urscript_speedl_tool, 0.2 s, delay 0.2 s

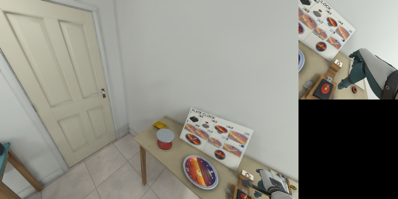R 531 579 268, 25 92 32, 58 -40 71, 69, tips 15 -12 123, 15 101 125, 6 43 74, -10 40 66, -21 39 59. Base. Head 12 25. Camera 1571, 0 43 90, 100 1 0

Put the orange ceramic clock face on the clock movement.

speedl(in_tool([0.018, -0.001, -0.009, 0.00, -0.01, -0.01]), a=5)
rq_move(71)
set_thumb([0.000, 0.000, 0.000])
set_index([0.000, 0.000, 0.000])
set_middle([0.000, 0.000, 0.000])
set_ring([0.000, 0.000, 0.000])
set_little([0.000, 0.000, 0.000])
set_base([0.054, 0.211, 0.12])
set_head([0.00, 0.00])
